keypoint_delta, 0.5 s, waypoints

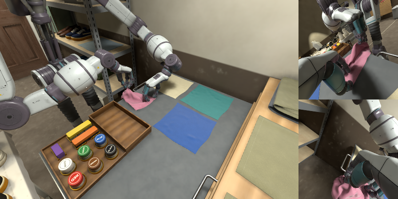R -159 532 788, 6 100 -6, 67 1 74, 0, tips 21 49 154, 30 65 155, 6 62 155. L 2 584 728, -13 99 -11, 83 16 53, 29, tips 21 -36 151, 30 -85 154, 6 -87 154. Base. Camera 606, -1 64 77, 100 2 0

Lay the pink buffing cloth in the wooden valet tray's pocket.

R501500500496501497502501504t502521493i499486494m501492496 L505503509518500514502504503t501510502i500501500m500501500 B500500500
